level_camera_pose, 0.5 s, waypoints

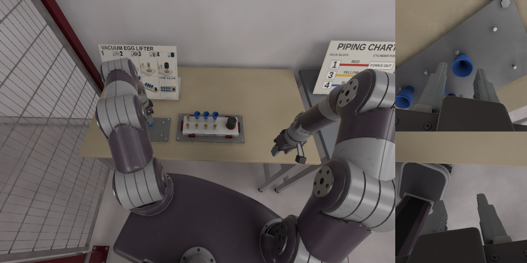R 348 720 312, 0 100 0, 98 0 19, 44. L -265 822 547, 0 100 -1, 69 0 -73, 40. Base. Camera 893, 0 87 49, 100 0 0
R587680328500600500598500519044 L434705387500600499569500427040 B500500500

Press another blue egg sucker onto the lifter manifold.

L434712387500600500569500427040
